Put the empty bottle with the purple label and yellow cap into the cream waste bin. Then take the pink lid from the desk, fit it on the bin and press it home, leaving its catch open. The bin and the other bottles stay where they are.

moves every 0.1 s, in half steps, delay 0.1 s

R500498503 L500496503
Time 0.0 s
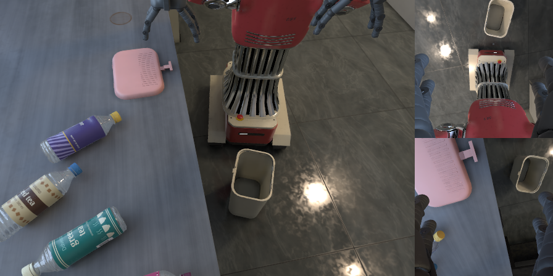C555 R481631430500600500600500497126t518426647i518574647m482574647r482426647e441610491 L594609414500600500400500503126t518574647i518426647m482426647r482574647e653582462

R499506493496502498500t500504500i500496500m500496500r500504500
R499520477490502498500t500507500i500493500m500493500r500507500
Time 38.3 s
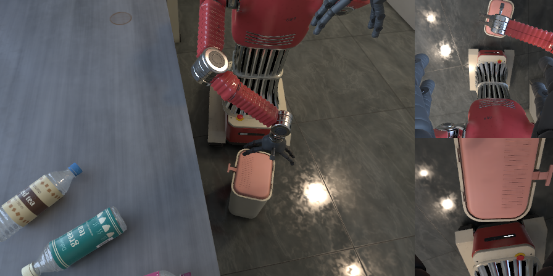C555 R576763407500600500402500521126t519400627i518601630m482600630r482398629e510664434 L594609414500600500400500503126t518574647i518426647m482426647r482574647e652582462

R498498501
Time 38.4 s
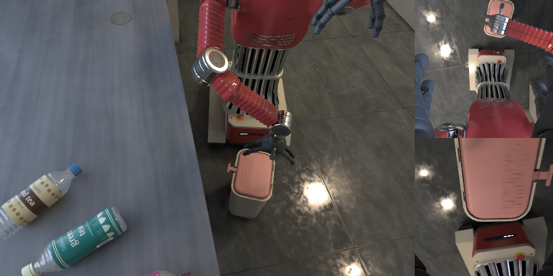C555 R576763407500600500402500521126t519400627i518601630m482600630r482398629e510664434 L594609414500600500400500503126t518574647i518426647m482426647r482574647e652582462

hold
hold
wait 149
done
